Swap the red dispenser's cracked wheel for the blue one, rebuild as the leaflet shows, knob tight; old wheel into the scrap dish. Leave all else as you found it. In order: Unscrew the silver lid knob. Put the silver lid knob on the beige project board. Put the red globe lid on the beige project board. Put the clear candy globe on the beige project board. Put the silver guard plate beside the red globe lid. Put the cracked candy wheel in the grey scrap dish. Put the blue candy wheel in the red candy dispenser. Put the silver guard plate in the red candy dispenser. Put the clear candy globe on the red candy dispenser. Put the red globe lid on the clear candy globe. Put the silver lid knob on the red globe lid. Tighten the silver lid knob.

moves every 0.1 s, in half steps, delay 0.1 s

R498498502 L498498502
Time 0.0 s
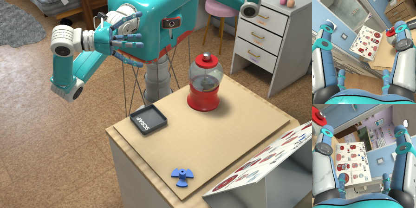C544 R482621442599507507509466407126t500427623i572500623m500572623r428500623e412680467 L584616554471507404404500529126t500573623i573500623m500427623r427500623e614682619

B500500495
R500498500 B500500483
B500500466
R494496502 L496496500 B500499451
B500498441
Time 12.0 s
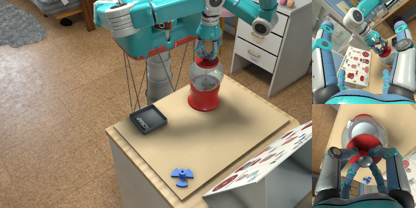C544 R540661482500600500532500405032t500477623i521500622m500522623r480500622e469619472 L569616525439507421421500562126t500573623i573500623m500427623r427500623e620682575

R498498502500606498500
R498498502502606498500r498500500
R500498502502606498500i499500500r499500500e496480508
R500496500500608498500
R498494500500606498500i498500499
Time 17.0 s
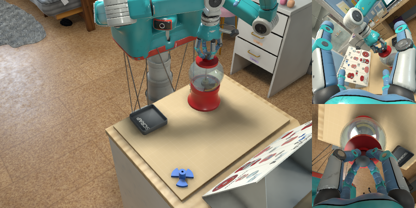C544 R540661481500600500406500465020t500483623i514500623m500516623r481500623e467612475 L569616524439507421421500562126t500573623i573500623m500427623r427500623e620682575

R496498508500396502500i473498481m499473483r530498481
R496498508500396502500i473498481m499472483r530498481
R496498506498398502500i473498481m499472483r530498481
R496498506498398502500i473498482m499472483r530498482
R496498506498396504500i473498481m499472482r530498481
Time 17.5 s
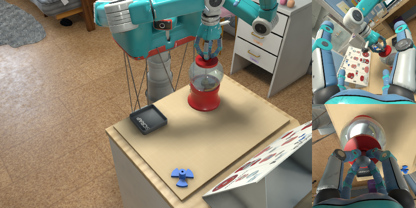C544 R540661481501600500476500403020t500483623i514500623m500516623r481500623e468616473 L569616525439507421421500562126t500573623i573500623m500427623r427500623e620682575

R496498506500396504500i473498481m498472482r530498481
R494498504500398502500i473498481m498472482r530498481
R494498504498398502500i473498481m498472482r530498481
R494498504498398504500i473498481m498472482r530498481
R496498504500398504500i473498481m498472482r530498481e502510498
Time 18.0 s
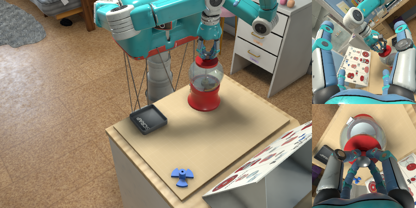C544 R540661481500600500567500426020t500484623i514500623m500517623r481500623e469621472 L569616525439507421421500562126t500573623i573500623m500427623r427500623e620682575

R494498502500400502500i473498481m498472482r530498481
R494496502498432502500i473498481m498472482r530498481
R494496502498472502500i473498481m498472482r530498481
Ri473498481m498472482r530498481
Ri474498481m498472482r530498481
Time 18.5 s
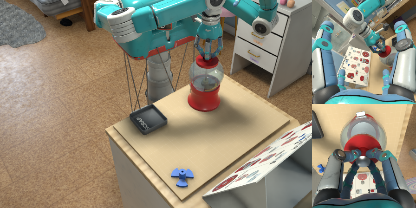C544 R540661482500600500597500477020t500484623i514500623m500517623r481500623e470623471 L569616525439507421421500562126t500573623i573500623m500427623r427500623e620682575

Rt500519490i477498485m498475486r526498485
R494498502500502500500t500508496i490499495m499489495r512499495
Rt500499500i501500500m500501500r499500500
R494498500500504502500t500498500i502500500m500502500r498500500
R494498500500506502500t500497500i503500500m500502500r497500500
R496498502500514500500t500496500i503500500m500502500r496500500
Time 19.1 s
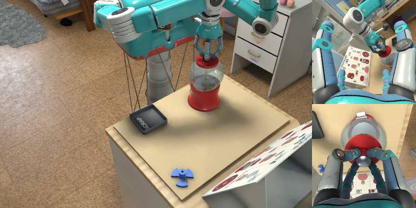C544 R540661482500600500597500476025t500482623i517500623m500520624r479500624e470623471 L569616525439507421421500562126t500573623i573500623m500427623r427500623e620682575

R498498502500528500500t500494500i508500500m500505499r495500500
R500498502500556500500m500505499r497500500
R500496502500584498500m500504499
R498496502500598498500i502500500m500502500
R498496502502602498500e492484503
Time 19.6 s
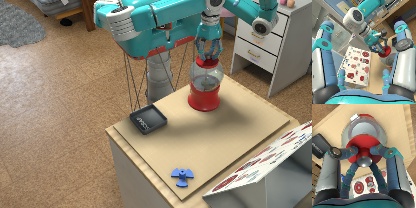C544 R540661481500600500573500432036t500476623i525500623m500525623r475500624e469622472 L569616525439507421421500562126t500573623i573500623m500427623r427500623e620682575

R500498502502602498500m500499500
R500496502500602498500r501500499
R498496502500602498500
R498498502500602498500
R500498502500602498500e496480508
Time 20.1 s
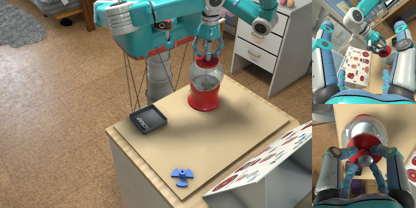C544 R540661481500600500485500401036t500476623i525500623m500525623r476500623e468618473 L569616525439507421421500562126t500573623i573500623m500427623r427500623e620682575

R500496502500602498500
R498496502500602498500
R498498500502602498500
R498496502502602498500
R500496502500602498500e495478510
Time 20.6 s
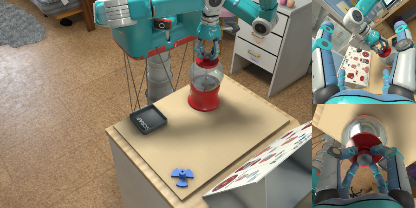C544 R540661481500600501410500456036t500476623i525500623m500525623r476500623e468613475 L569616525439507421421500562126t500573623i573500623m500427623r427500623e620682575

R500496502500602498500
R498496502500602498500
R498498502500602498500
R500498502500602498500
R500496502502602498500e499476514
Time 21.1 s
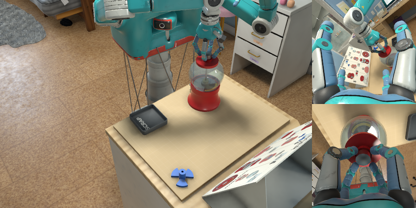C544 R540661481500600500413500550036t500476623i525500623m500525623r476500623e467608477 L569616525439507421421500562126t500573623i573500623m500427623r427500623e620682575

R500496502502602498500
R498496502500602498500
R498498502500602498500
R500498502502602498500
R500496502502602498500
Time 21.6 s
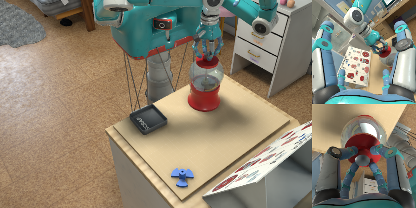C544 R540661482500600500492500600036t500476623i525500623m500525623r476500623e467602481 L569616525439507421421500562126t500573623i573500623m500427623r427500623e620682575

R500496502500602498500e505474522
R498496502500602498500
R498496502502602498500
R500496502502600498500
R500498500502568500500
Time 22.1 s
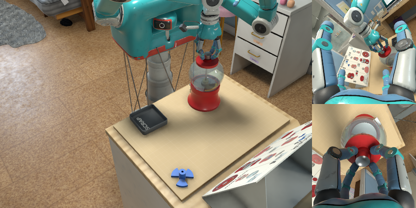C544 R540661482500600500578500563036t500476623i525500623m500525623r476500623e467596486 L569616525439507421421500562126t500573623i573500623m500427623r427500623e620682575

R500498502500526500500
hold
R498496502
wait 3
R498494504
hold
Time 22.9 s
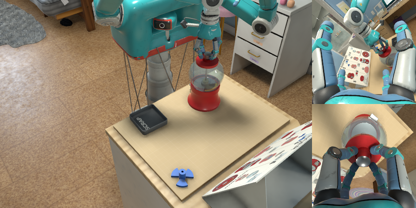C544 R540661482500600500589500546036t500476623i525500623m500525623r476500623e468594488 L569616525439507421421500562126t500573623i573500623m500427623r427500623e620682575

hold
hold
Rt500503500i497500500m500497500r502500500
Rt500505500i494500500m500495500r504500500
R500498502500498500500t500505500m500495500
R500498502500494500500t500505500i494500500m500494500r499500500
